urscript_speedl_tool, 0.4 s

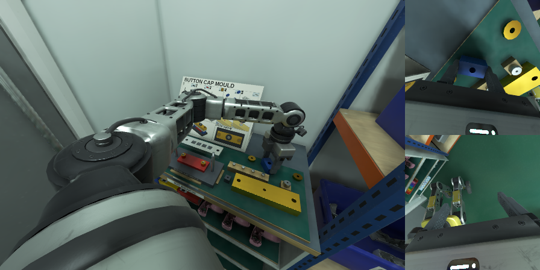R 294 197 -257, 0 100 0, 53 0 -85, 110. L 256 389 359, 0 100 0, 5 0 -100, 58. Base. Head 58 35. Camera 1250, 0 58 82, 100 0 0

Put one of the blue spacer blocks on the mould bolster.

speedl(in_tool([0.000, 0.000, 0.000, 0.00, 0.00, 0.00]), a=5) # right
rq_move(0) # right
speedl(in_tool([-0.006, 0.002, -0.121, 0.00, 0.00, 0.00]), a=5) # left
rq_move(145) # left
set_base([0.000, 0.000, 0.000])
set_head([0.00, 0.00])
